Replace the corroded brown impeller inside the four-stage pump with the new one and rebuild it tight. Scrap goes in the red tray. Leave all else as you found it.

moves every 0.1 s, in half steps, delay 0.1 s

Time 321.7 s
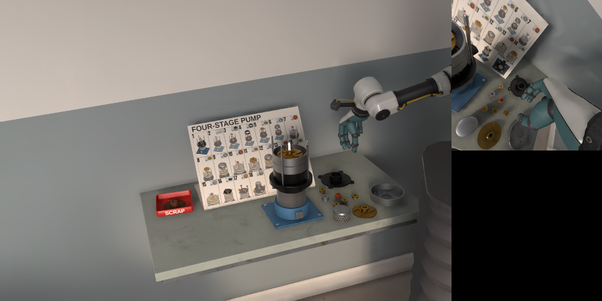C525 R598671602505599484471517594032t515523625i524571625m506571625r490540566l478539560e680594572

R575602523498478500500
R573598520498480500500
R566588519498482500500
R548572513498486500500
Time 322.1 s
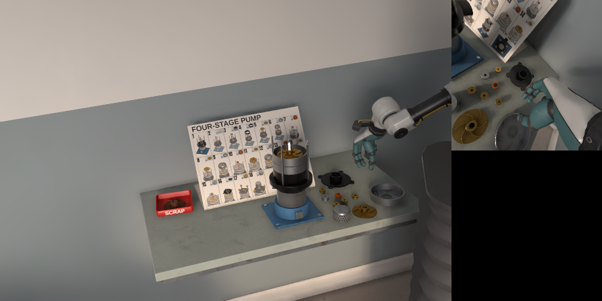C525 R612691607508598482458519589032t515523625i524571625m506571625r490540566l478539560e686603564

R529552508500492500500
R512528502
hold
R498498500500498498500
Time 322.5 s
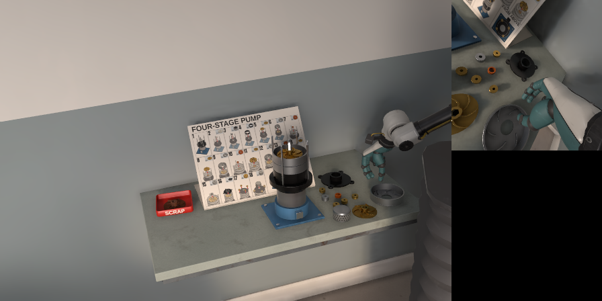C525 R618701608509598482454520586032t515523625i524571625m506571625r490540566l478539560e687609559

hold
hold
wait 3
R496498499
hold
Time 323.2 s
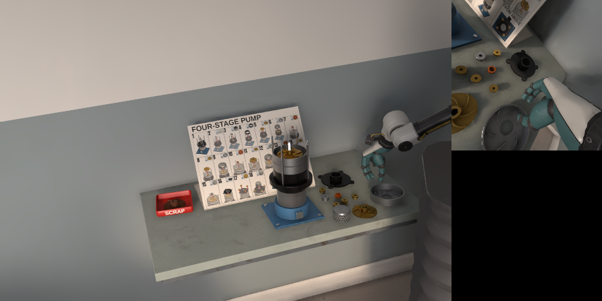C525 R618701608510598482453520586032t515523625i524571625m506571625r490540566l478539560e687609559

hold
hold
Rt500506500i500495500m500495500
hold
Ri500495500m500495500
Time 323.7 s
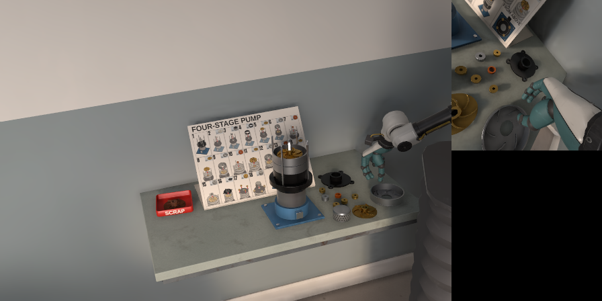C525 R618701609510598482453520586028t515526625i524568626m506569625r490540566l478539560e686610559

Rt500501500i500499500m500499500
Rt500506498i499497499m500497499l501500499
Rt500502500i500497500m500497500l501500500
Rt500506498i499496499m500497499l501500499
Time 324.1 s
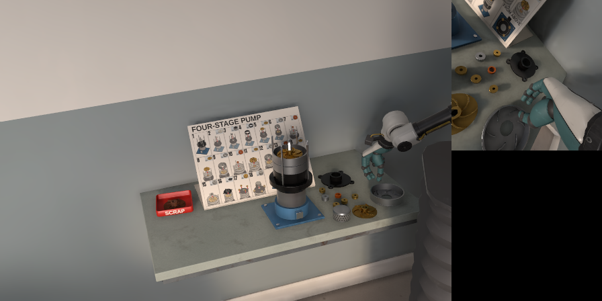C525 R618701609510598482453520586017t515532624i524564625m506564625r490540566l479539559e686610559

Rt501512497i499494499m500494498r500500497l500500498
Rt500501500i500499500m500499500r500500501l500501500
Rt500506498i500497499m500496499r500500499l500501499
R498502498t499492502i501503501m500502501r500500502l500500501
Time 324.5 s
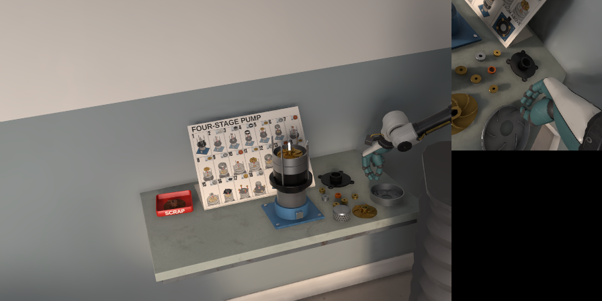C525 R618701609510598482453520586008t516537623i523560625m506561624r490540565l479539559e686610559

R500514500m500502501
R502528500
R502538500500502500500
R498540498
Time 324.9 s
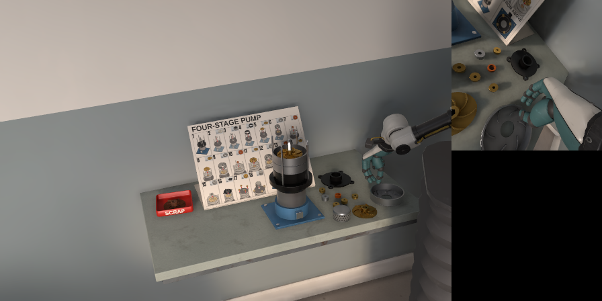C525 R618706609510598482453520586016t515532624i524563625m506562625r490540566l479539559e684615556

R498534498
R498522498
hold
R498500498
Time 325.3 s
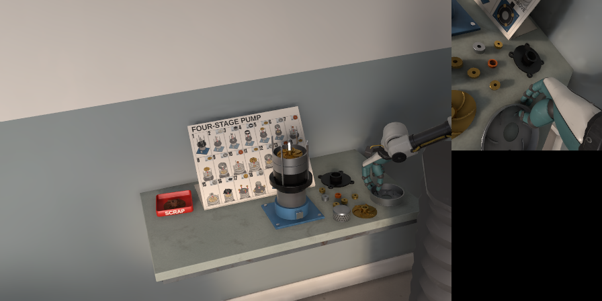C525 R618711609509598482454520586016t515531624i524563625m506563625r490540566l479539559e682621552

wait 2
Rt500504500i500495500m500495500
hold
Rt500504500i500495500m500495500
Rt500502500i500495500m500495500
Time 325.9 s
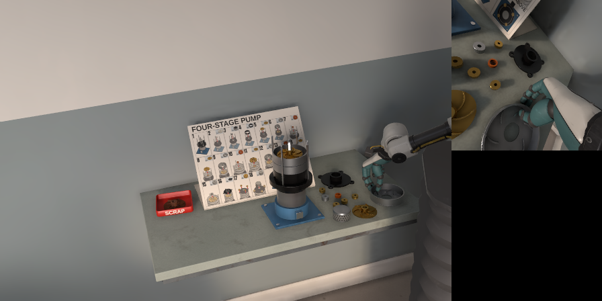C525 R618711609509598482454520586010t515534624i524558625m506558625r490540566l479539559e682621552

R498498500t500499500i500495500m500495500
Ri500494500m500495500
Rt501507498i499496498m500497498
Rt503524491i497490495m499491494r500500498l500500498
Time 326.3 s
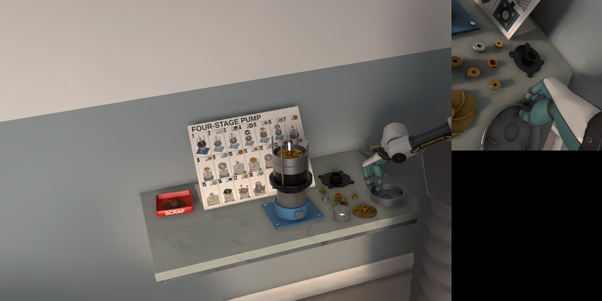C525 R618711609509598482454520586005t515533624i524553626m506553626r490540566l479539559e682621552

Rt504532486i496487493m499487492r500500497l501500497
Rt506532484i496485493m499486492
Ri497485493m498486492r500500497l501501497
Rt506531484m497484491r500500497
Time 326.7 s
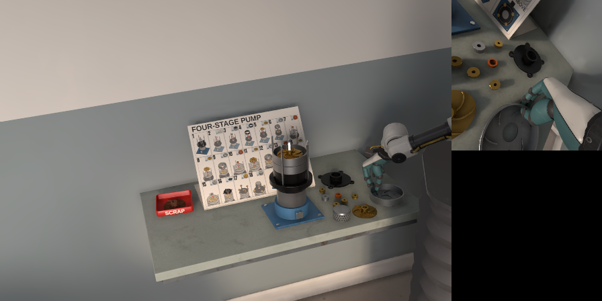C525 R618712609509598482454520586000t513539623i522551624m506551624r490540563l479539557e682621552

R498492500t507531484i498484492m500486492l500501498
R498484500t507530485r500500497l500500498
R498474498
R498468498i496487493m500488492r500501497l500501498
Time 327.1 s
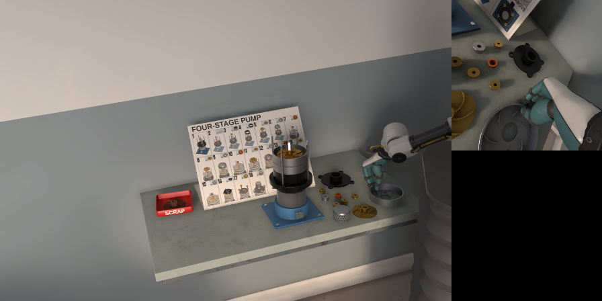C525 R618710609509598482454520586000t515539623i524550624m505550623r490540560l479540554e683619553

R498468498t504533482m499487492l500501498
Rt505538478i494485492m499485490r500501498
R498488498t506541474i493483491m499483489r500501498l500501499
Rt506543472i493482490m498481487l500501499
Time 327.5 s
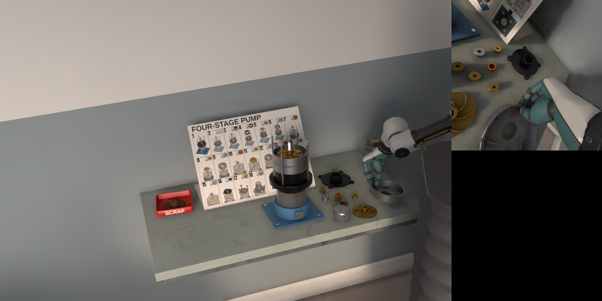C525 R618706609509598483454520586000t516539623i524549624m507551624r490541557l478541552e685616555

Rr500501499
R498496498r499502499
R498504500
R498512500
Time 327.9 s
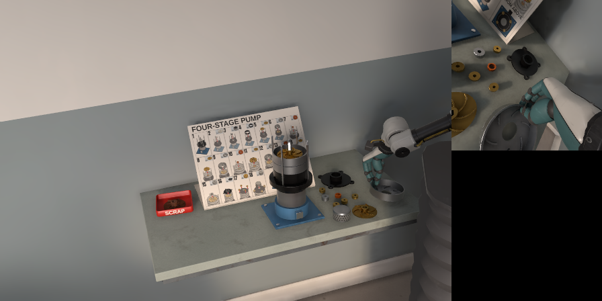C525 R618706609509598483454520586000t515540623i524550624m506550624r490543556l478542551e684616555

R498516500
R498516498
R498510498
hold
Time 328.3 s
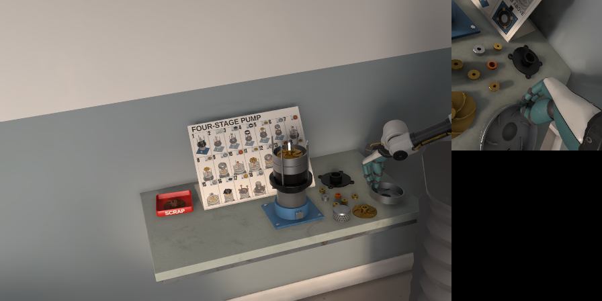C525 R618710609509598482454520586000t515540623i524550624m506550624r490543556l478542551e682620553

hold
hold
Rt505542473i494481489
R500496498
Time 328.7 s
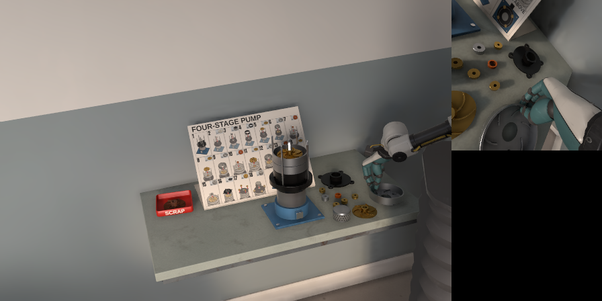C525 R618710609509598483454520586000t515540623i524550624m506550623r490543556l478542551e682620552

hold
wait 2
R498498498t502526488i497489495m499489494
Rt500503499i500499499m500499499
Rt500498500i500502500m500502500
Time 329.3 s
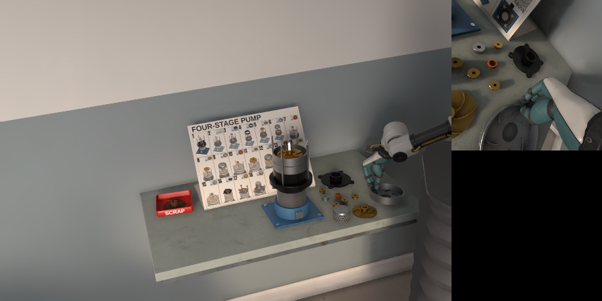C525 R618711609509598483454520586000t516539623i525550624m508551624r490543556l478542551e682620552

Rt499497500i500504500m498504500
Rt499493499i500508500m500509500r500499502l500499501
Rt499492500i499510500m499510501r500498504l500498504
Rt500495500i499508501m500508501r501497505l501497504
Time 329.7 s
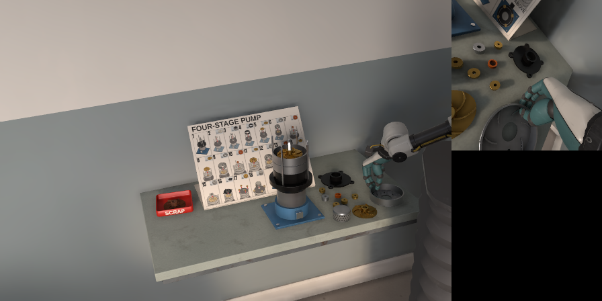C525 R618710609509598482454520586007t515534623i525556624m506557624r490543557l478541551e682620552

Rt500498501r500499506l501499505
R500488500m500501501
R500472500r500500504l500500503
R498456498
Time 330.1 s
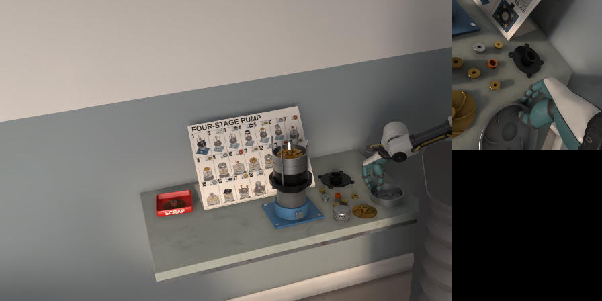C525 R618709609509598482454520586017t515530624i524562625m506562625r490541563l478540557e683618554

R498450498i500501500r500500502l500500502
R498458498r500500502
R498474498
R498490498l501500501
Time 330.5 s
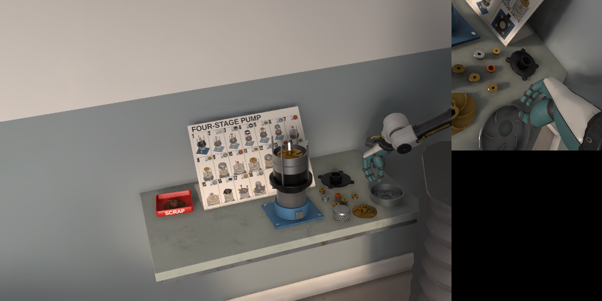C525 R618702609509598482454520586017t515530624i524563625m506562625r490541566l478540559e687610559

hold
hold
R496510497
R495522495
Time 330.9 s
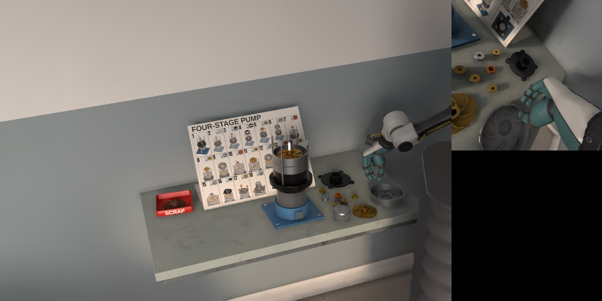C525 R618702609509598482454520586017t515530624i524563625m506562625r490541566l479539560e686610559

R495536495
R496540497
R498536498
R498528498
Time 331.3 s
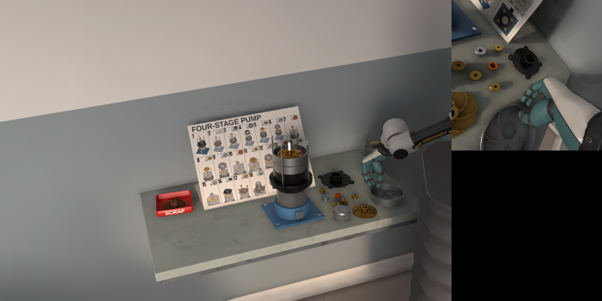C525 R618709608509598482454520586017t515530624i524563625m506562625r490541566l479539560e683619553

hold
R498504498
hold
hold
Rt500504500i500496500m500495500
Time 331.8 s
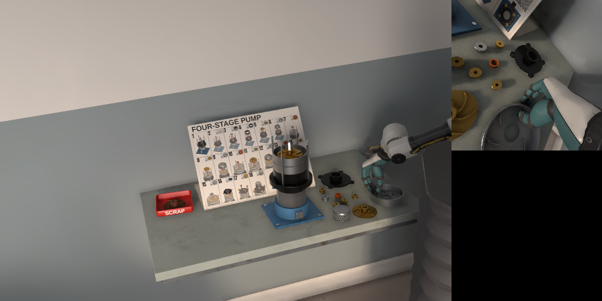C525 R618712608509598482454520586017t515530624i524563625m506562625r490541566l479539560e681621551

hold
Rt500504500i500496500m500495500
Rt500504500i500496500m500495500
Rt500505500i500496500m500495500
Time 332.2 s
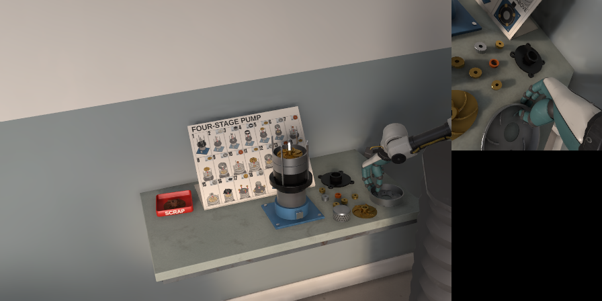C525 R618712608509598482454520586009t515533624i524558625m506556625r490541566l479539560e681621551

Rt500505500i500496500m500495500
Rt500506500i500495500m500496500
Rt501507499i500495500m500500499
Rt501508499
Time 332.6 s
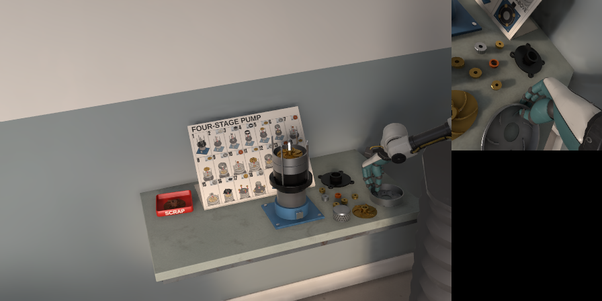C525 R618711608509598482454520586002t514536625i524553625m506553626r490541566l479539560e682621552

Rt502512496i499497498m500494497r500500499
Rt504529486i496488494m499485492r500500497l500500498
Rt507543473i494480489m498477487
Rt509545469i495478487m497476484r500500497l501500497
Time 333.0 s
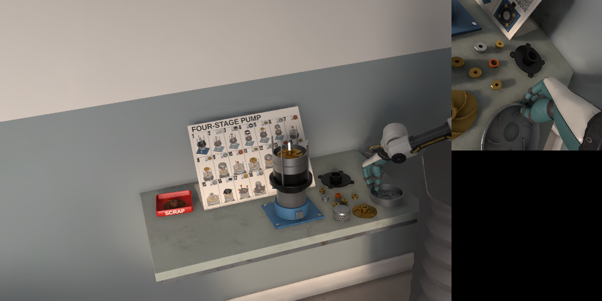C525 R618711608510598482454520586000t513541624i523551625m506552625r490540564l479539558e682621552

Rr500500497
R498494498i495480488r500500497l501500498
R500486498r500500497l500500498
R498476498m497476484r500500497l500500498
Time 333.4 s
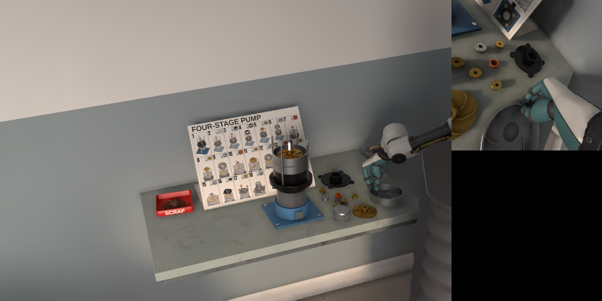C525 R618711608509598482454520586000t513541624i523551624m507552625r490540561l479540555e682620552

R498466500
R496468497t509544471r500501497l500501498
R498478500
hold
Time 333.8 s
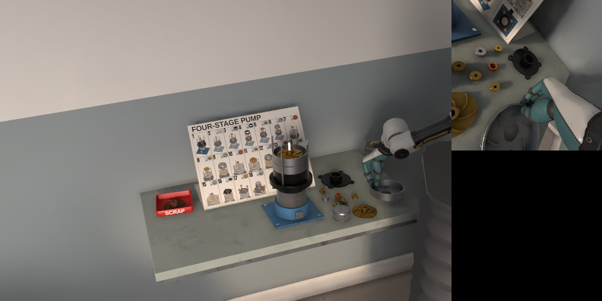C525 R618706608509598483454520586000t513541624i523551624m506552625r490541558l479540553e684616555

Ri495480489m497475483r499501498l500501498
hold
R498492498
R496476497t510544471i494481490r500502499
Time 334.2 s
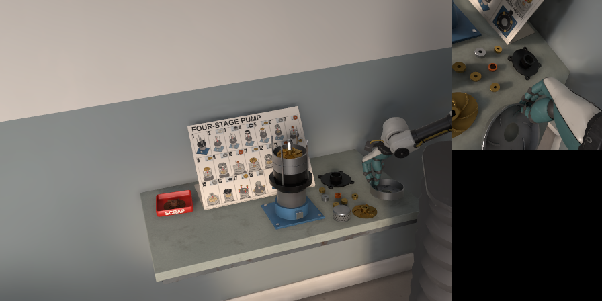C525 R618706608509598483454520586000t514541624i524550624m506552625r490542556l478541551e685616555

R490456498
R468432496
R447412492
R429396488
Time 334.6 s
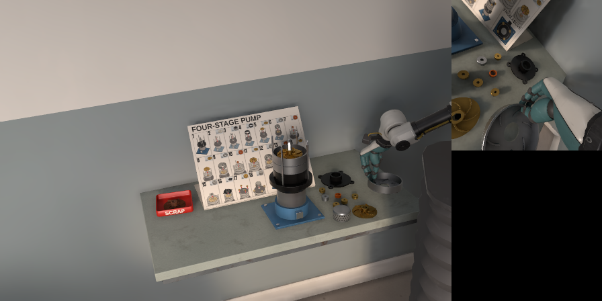C525 R613695608509598483454519587000t514541624i524551624m506552625r490543556l478541551e685607562

R423390487
R421388489500502500500m497474482
R421388489
R421386489
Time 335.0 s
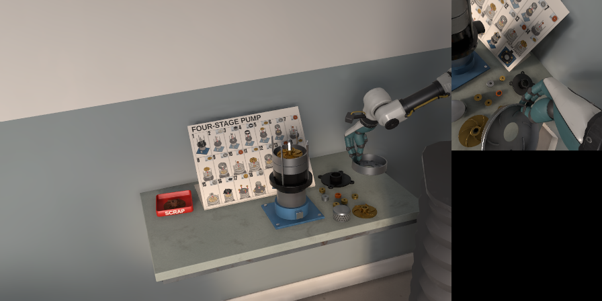C525 R598674606509598483454519587000t514541624i524550624m506552625r490543556l478541551e679592574

R419386488498502500500
R423390487
R423394485500502500500
R427402490
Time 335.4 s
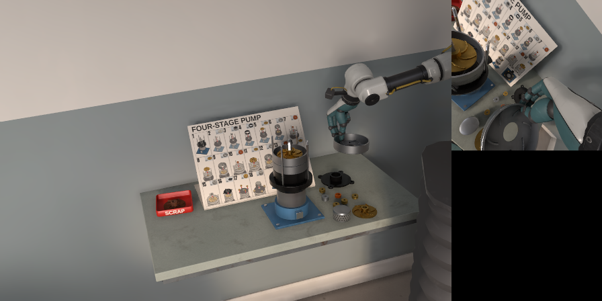C525 R583653604508598483456519588000t514541624i524550624m506552625r490543556l478541551e670597575

R425414488
R421426489500502500500
R409436486
R397446486
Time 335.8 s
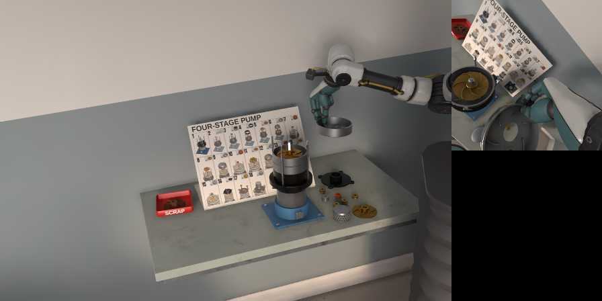C525 R567639602508598484456518588000t514541624i524551624m506552625r490543556l478541551e644620564

R383460483m497474481
R373474482500502498500
R381494481
R399512485502502500500
